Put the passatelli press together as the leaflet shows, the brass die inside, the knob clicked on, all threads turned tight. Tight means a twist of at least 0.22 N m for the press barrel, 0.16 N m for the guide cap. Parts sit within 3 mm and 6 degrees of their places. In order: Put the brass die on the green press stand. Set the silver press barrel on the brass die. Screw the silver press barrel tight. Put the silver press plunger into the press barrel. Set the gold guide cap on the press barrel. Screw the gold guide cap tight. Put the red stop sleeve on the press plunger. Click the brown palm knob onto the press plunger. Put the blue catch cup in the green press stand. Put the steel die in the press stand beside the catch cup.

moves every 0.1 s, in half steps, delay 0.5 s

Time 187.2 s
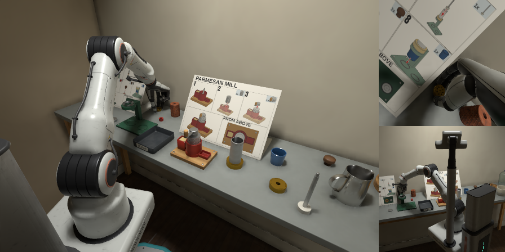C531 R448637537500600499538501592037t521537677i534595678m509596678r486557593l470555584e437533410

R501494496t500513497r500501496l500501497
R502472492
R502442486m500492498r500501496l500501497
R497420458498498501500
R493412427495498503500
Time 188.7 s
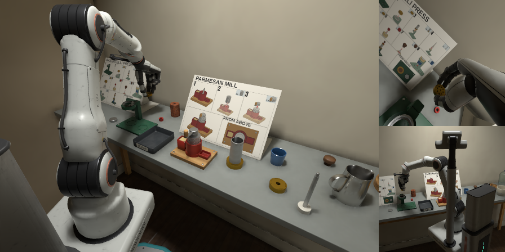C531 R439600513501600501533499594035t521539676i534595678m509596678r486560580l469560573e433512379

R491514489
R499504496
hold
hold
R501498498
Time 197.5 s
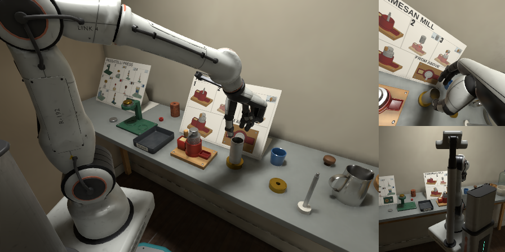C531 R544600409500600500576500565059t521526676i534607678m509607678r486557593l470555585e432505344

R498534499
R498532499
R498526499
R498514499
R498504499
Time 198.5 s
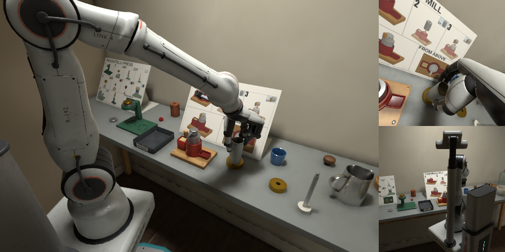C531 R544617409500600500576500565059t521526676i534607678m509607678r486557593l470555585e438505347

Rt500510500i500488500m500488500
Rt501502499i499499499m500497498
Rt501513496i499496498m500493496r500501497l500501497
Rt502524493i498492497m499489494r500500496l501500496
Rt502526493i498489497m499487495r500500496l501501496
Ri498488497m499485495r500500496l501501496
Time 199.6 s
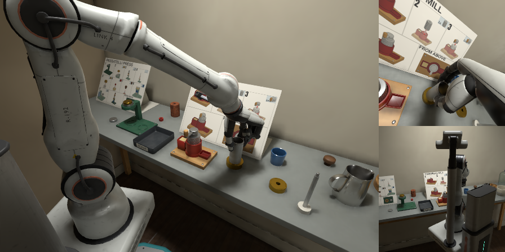C531 R544617409500600500576500565039t521536676i533596677m509597678r486557590l470556581e438505347

hold
R500496500t502525493r500501497l500501497
Rr500502498
hold
hold
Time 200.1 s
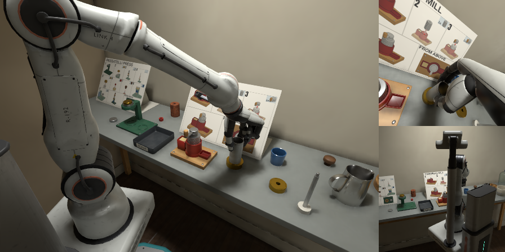C531 R544617409500600500576500565039t521536676i533596677m508597678r486558584l470558576e438505347

R495468503500492500500
R488438507500482500500
R482402514501472498500
R477378516500464500500
R474366518501460502500
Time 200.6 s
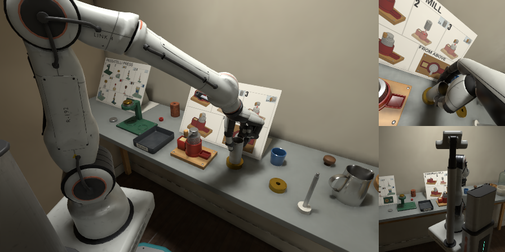C531 R544617409500600500576500565039t521536676i533596677m508597678r486560579l469559572e439505347

R469366520501458502500
R453376533501454502500
R431398547501450502500
R408430561501448502500
R393462570501450504500
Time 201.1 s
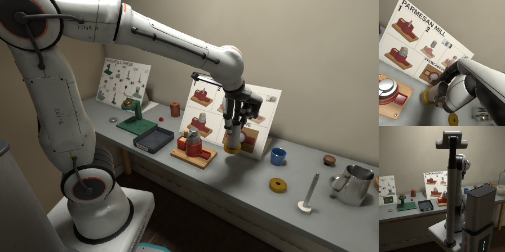C531 R540596412501600499559500581039t521536676i533596677m508597678r486560579l469559572e432505344

R388480572501452504500t500525493r499501500
R385484576501454504500
R385484576501454504500
R388486572503454503500
R388486572503454503500
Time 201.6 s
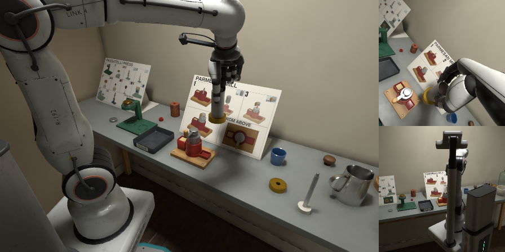C531 R522571424502600500518500598039t521536676i533596677m508597678r486560579l469559572e429505343

R386486574503452505500
R383486575501452504500
R386486574501454504500
R383486575503452505500
R384486573503452505500
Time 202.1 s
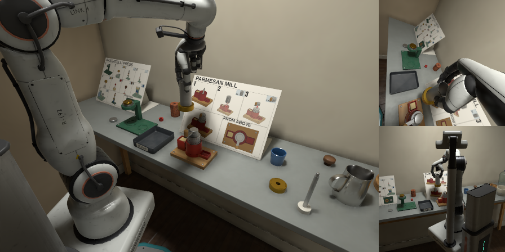C531 R491568443502600499474501597039t521536676i533596677m508597678r485561579l469559572e430505341

R386486572503454505500
R386486574503454505500
R386486574503454505500
R389486570503454505500
R394486566503456503500
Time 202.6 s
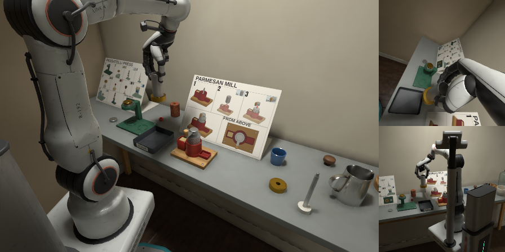C531 R460566464502600499435502576039t521536676i533596677m508597678r485561579l469559572e437505350

R410490556501464502500
R438500536501476504500
R465508519503484505500
R488504507
R496496499501498502500
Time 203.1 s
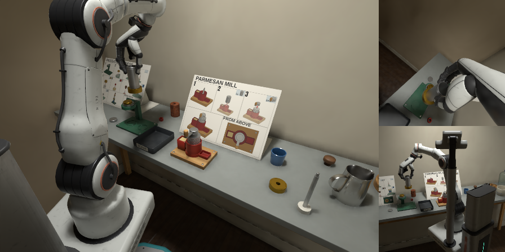C531 R430564484501600499409502540039t521536676i533596677m508597678r485561579l469559572e440510373

hold
hold
hold
hold
R503494497
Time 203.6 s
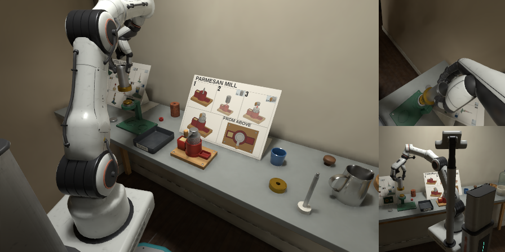C531 R418565491500600500403500524039t520536676i533596677m508597678r485561579l469559572e439516387

hold
R503494497
hold
R501494496
hold
R501506496
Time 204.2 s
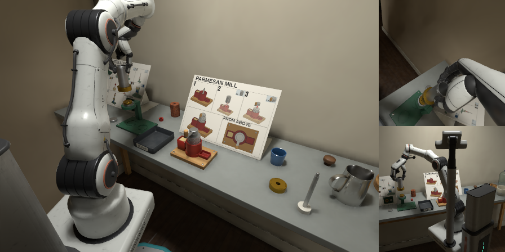C531 R418565491500600500403500524039t520536676i533596677m508597678r485561579l469559572e439516387

R501528496
R503546497502500499500
R501550496
R502544494
R501536496
R503524497
R501516496
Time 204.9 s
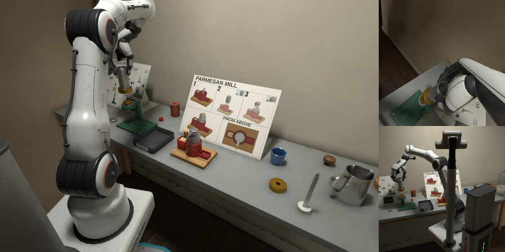C531 R418569491500600500403500524039t520536676i533596677m508597678r485561579l469559572e439516387

R501510496
R501508498
R502508499
hold
hold
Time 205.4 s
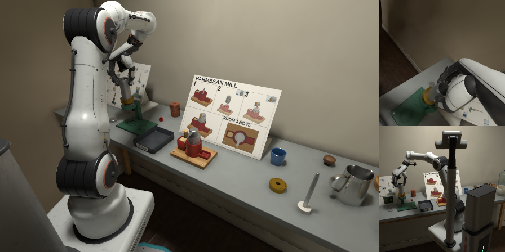C531 R418581491501600500403501524039t520536676i533596677m508597678r485561579l469559572e439515386

R501494498
hold
hold
hold
R501494496
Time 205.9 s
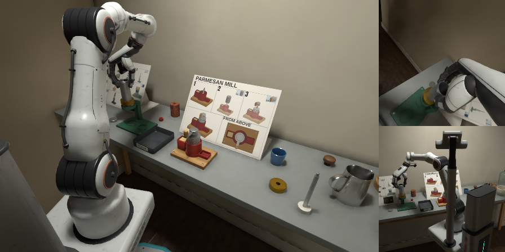C531 R418583491501600501403500524039t521536676i533596677m508597678r485561579l469559572e439515385

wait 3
R501494498
R501498498500512500500t500523494i499490498m500487495
R501504498500536500500t500521495i499491498m500488496
R502508499500554500500t499520495i499492498
R501504498501566498500t500519495m500489496
R501504498501572498500t501518496i499493499m500489497
R501504496502566499500i499494499
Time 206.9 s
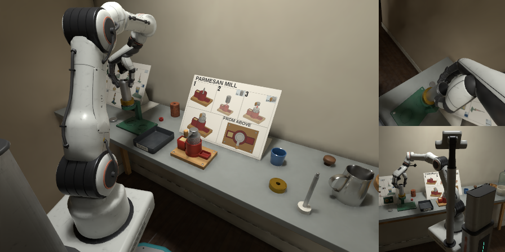C531 R418583491501600501403501524039t521536676i533596677m508597678r485561579l469559572e439515385

R501502496503560497500m500490497
R501504496503556497500
R501504496501554498500
R503504497501552498500
R503504497501552496500t502517496
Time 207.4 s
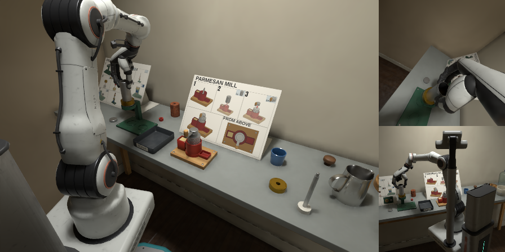C531 R418584491500600499427501568039t519536676i534595677m509597678r485561579l469559572e436509371

R501504496501550496500
R501504498499550498500
R501504498499552498500
R501506496499554496500
R501504496499554496500
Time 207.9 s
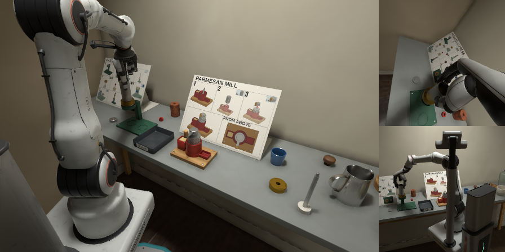C531 R418584491500600499472501596039t520536676i534596678m509597678r485561579l469559572e434506359

R502504499499558498500
R502504499499570498500
R502504499497582497500
R502504499497588497500
R502504499497592497500
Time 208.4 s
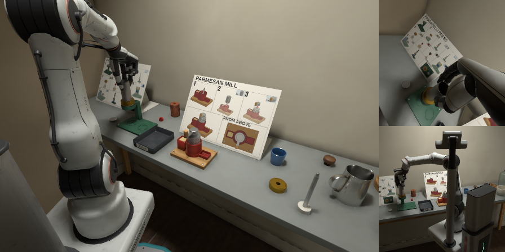C531 R418584491500600500521500598039t520536676i534596678m509597678r485561579l469559572e432506357

R502504499497590497500
R502504499497586497500
R502504499496580499500
R504504499496570499500
R503506497496554499500t500512498i499495499m500493498
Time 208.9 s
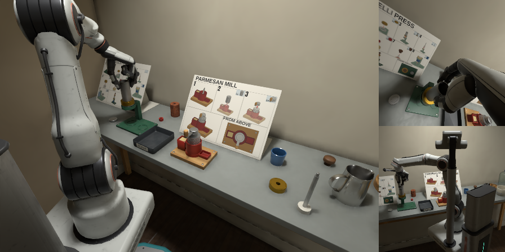C531 R418584491499600500579501562039t521536676i534596678m509597678r485561579l469559572e426509369

R501506496496530499500t500504500i500499500m500498500
R501506496498506499500t500499500i500501500m500501500
R501506496498494499500t500499500i500502500m500501500
R502504494498488499500t500498500i500502500m500502500
R501500496498470499500t500498500i500502500m500502500
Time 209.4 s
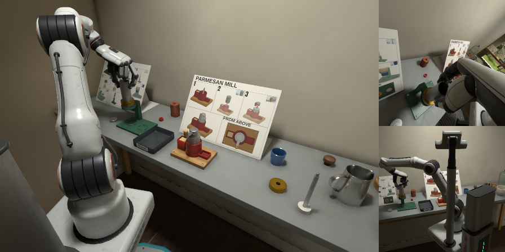C531 R418584492499600501599501489039t520536676i534596678m509597678r485561579l469559572e418520391

R501498496500450500500t501495500i500505500m500505500r500499502l500499502
R503496497502432501500t501496500r500498506l501498505
R502496494501424502500r500499504l502496506
R502496494501416502500r500498509l501498507
R501498496501410502500
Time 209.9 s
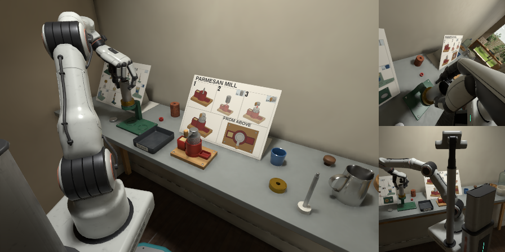C531 R418585491500600500598500481044t520534676i534599678m509599678r485561579l469559572e417522395

R501496496503410503500r500499507l500500505
R504496495505418504500r500500503
R504496495505426504500r500500502l501500502
R503496497503430503500l501500501
R503496497503440503500
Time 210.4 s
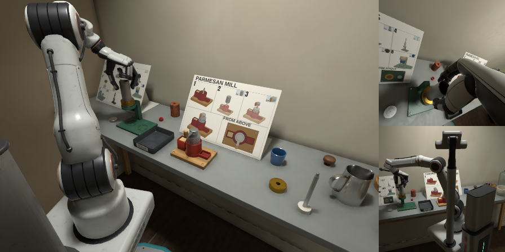C531 R418585491500600498590500543053t521529676i534604678m509604678r486558586l470556579e423511376

R505496497503446503500
R504496499503448503500
R504496499501450502500
R502498499501450502500
R502500499501452502500
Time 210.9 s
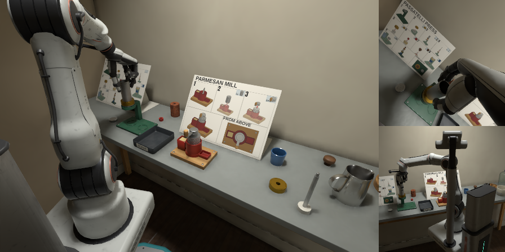C531 R418585491501600498535501594053t521529676i534604678m509604678r486557593l470556584e431506359

R504498499501450502500
R504498499501450504500
R502498499499446504500
R502498499499442504500
R502498499499440504500
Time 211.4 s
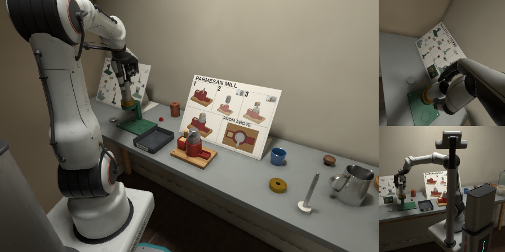C531 R418585491501600499486501599053t521529676i534604678m509604678r486557593l470556584e433506357

R502498499499436502500
R502498501499428502500
R502500501497420503500
R502500501497418503500
R502500499497418503500
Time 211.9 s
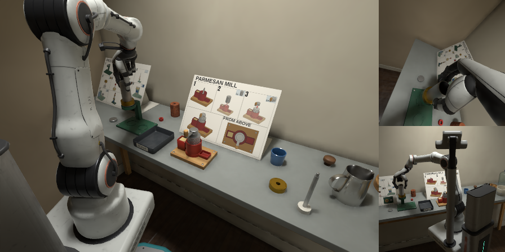C531 R418585491501600500440500580053t521529676i534604678m509604678r486557593l470555584e435507365

R501500498496420501500t500503500i500497500m500496499
R500500500496430501500t500509500i500491500m500490499
R500500500496446501500t500502500i500499500m500499500
R501500498496466501500t501507499i499497499m500497499r500500498l500500498
R501500498496484499500t501513497i499495498m500495498r500500496l501500496
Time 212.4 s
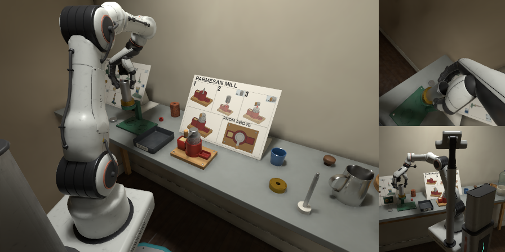C531 R419585491501600502403500523053t521529676i534604678m509604678r486557593l470555584e439515386

Rt502518496i499491498m500490497r500500496
Rm500492498r500500496l501501496
Ri499492499r500500496l501501496
Rt501516496r500501496
R501498496500504500500r500501496l500501497
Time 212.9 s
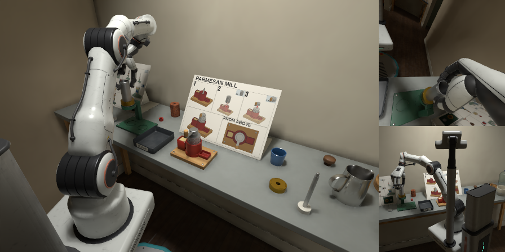C531 R418585491499600502406500466044t521534676i534599678m509599678r486557593l470556584e439528404

R501500496500524500500r500501496l500501497
R501500496500548500500
R501498496500566500500r499501497l500501497
R502498494502578499500
R502500494502582499500r500502498l500501498
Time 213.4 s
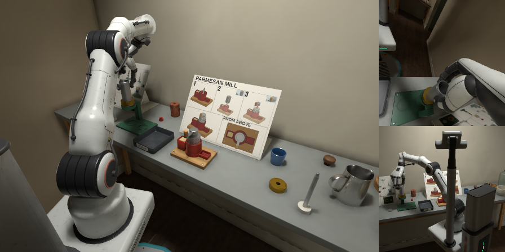C531 R418585491500600500407500464040t522536676i533598678m509597677r486557586l470557577e439529406

R502500494504584499500
R501500496504584499500r500502499l500501500
R502500494504576499500
R501500496502570499500
R499500496503566497500
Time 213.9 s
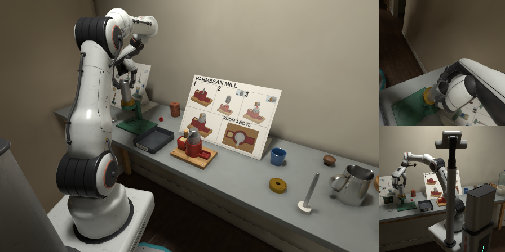C531 R419585491501600498401501511040t521536676i533597678m509597677r486559581l469558573e439518392

R499500496503560497500
R501500496503554497500
R501500496501552496500
R499502496501552496500
R499502496501550496500
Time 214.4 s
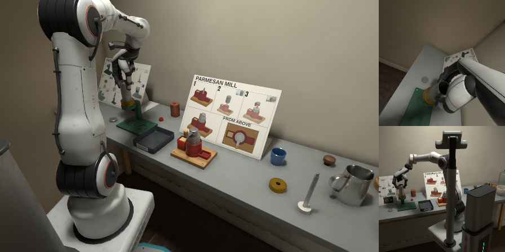C531 R419585491499600498434501575039t520536676i533597678m509597677r486561580l469560572e436508369

R499500496501548498500
R501502496499550498500
R501502496499554498500
R499502498499556496500
R501500498499556496500
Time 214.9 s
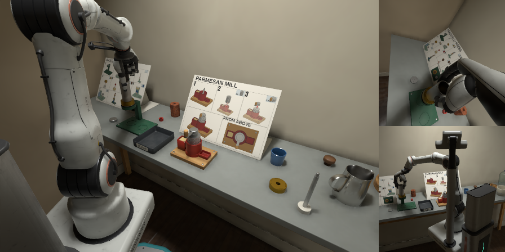C531 R418585491499600500481500598039t521536676i533597678m509597677r486561580l469560572e433506358

R501500498499568498500
R501502498499584498500t503516497i499492498
R501500498497590497500
R500500500497592497500
R502500501497590497500
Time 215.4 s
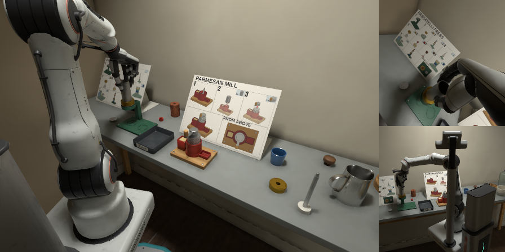C531 R418585491499600500530500595039t521537676i533598678m509597677r486561580l469560572e432506357

R502500501497588497500
R502500501496582499500
R502500501498570499500
R502500499498554499500t501512498i499495499m500495499
R502500499496528499500t501503500i500499500m500499500
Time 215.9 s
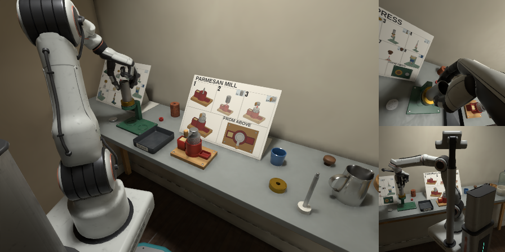C531 R418585491499600501588500548040t522536676i534597678m509597677r486561580l469560572e425510372

Rt500499500i500501500m500501500
R502500499498496499500t501499500i500501500
R502500499500486500500t501498500i500502500m500502500
R503498497500468500500t501498500i500503500m500503500
R501498496500450500500t500495500i500504500m500505500r500499502l500499502
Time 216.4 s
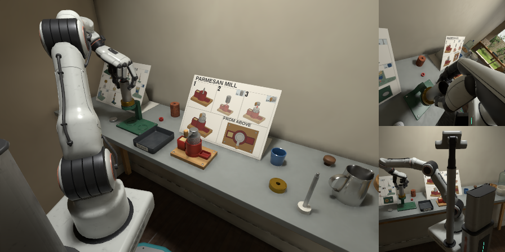C531 R418585491500600501598501480040t521536676i534597678m509597677r486561580l469560572e417522394

R501496496501432502500t499495500l501497504
R501496496501420502500t499497500i500502500r500497508l501497508
R502496494501412502500r500498505l501499505
R502496494503408503500l500500503
R502494494503412503500r500500503l500500502
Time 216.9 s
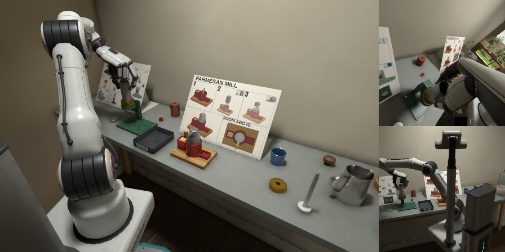C531 R418586491500600499599500488046t522533677i534600678m509600678r486561580l469560572e418521393

R502494494503418503500
R501496496505424504500r500500503l501500502
R503496497505430504500r500500503l501500502
R503496497503440503500r500500503l501500502
R502496499503448503500r500500503l500500502
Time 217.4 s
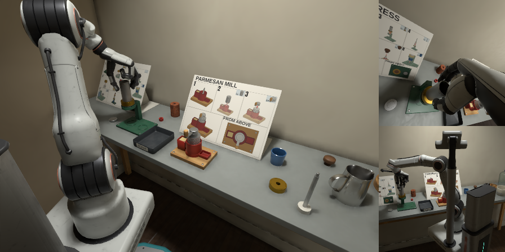C531 R418586491500600498580501560054t521528677i534603678m509604678r486558587l469557579e426509371

R502496499503452503500r500499502l500499502
R505496497501452502500
R505498497501452502500
R502498499501452504500
R502498499501450504500
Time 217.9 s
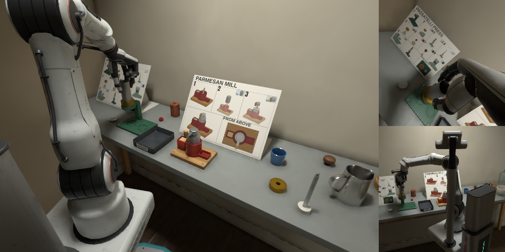C531 R418586491501600498523501597054t521528677i534603678m509604678r486558592l470556583e432506358

R502496499501450502500
R502496501501448502500
R502496501499442504500
R502498499499438504500
R502500499499434504500
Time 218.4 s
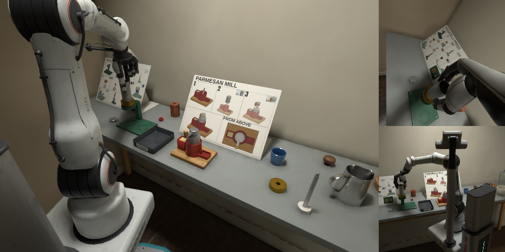C531 R418586491501600499477501597054t521528677i534603678m509604678r486557594l469555585e433506358

R502498501499428504500
R502498501497420503500
R502498501498418501500
R502500501498418501500
R501500498496420501500t500504500i500498500m500497500
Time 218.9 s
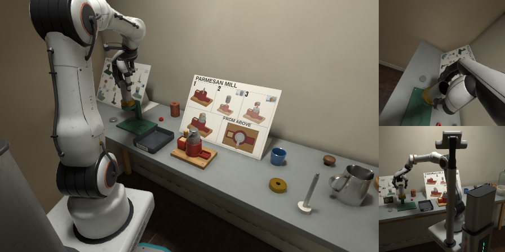C531 R419585491501600501431500572054t521528677i534603678m509604678r486557594l469555585e436508368

R501500498496430501500t500509500i500492500m500491500
R498498499496446501500t500502500i500500501m500499500
R499498498496466501500t500505499i500498500m500498499r500500498l501500498
R501500498496484501500t501510498i499496499m500496498r500500496l501501496
R501500498496494499500t502519496i499490498m500490498r500500496
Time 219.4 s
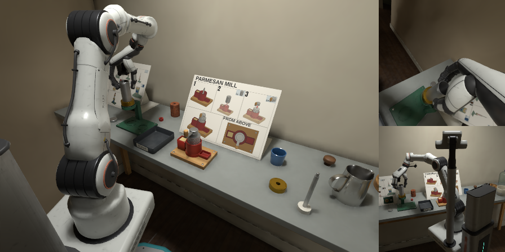C531 R419585491501600502400501500054t521528677i534603678m509604678r486557594l469555585e440521395

Rr500500496l501501496
R501498496t501517496i499491498r500500496l501501496
Rr500500496
R501498496500506500500r500501496l500501497
R501498496500526500500r499501496l500501497
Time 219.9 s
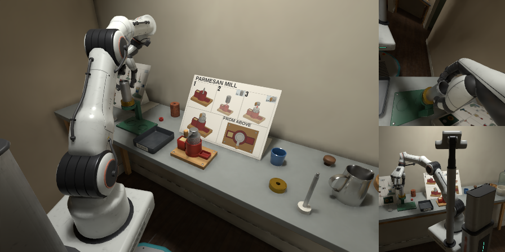C531 R419585491500600501406500465042t521535676i534599678m509599677r486557592l470556583e439528405

R501498496500548500500
R501498496500566500500r499501497l500501497
R501500496502578501500
R502500494504584499500r500502498l500501498
R502500494504586499500
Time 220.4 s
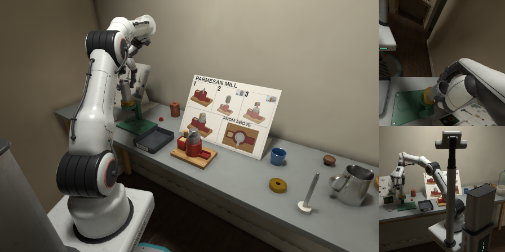C531 R419585491500600500406500465040t521536676i534598678m509598677r486557585l470557577e439529405

R501500496502582499500r500502498
R501500496502576499500
R499500496505572497500
R499500496505566497500
R499500496503556497500
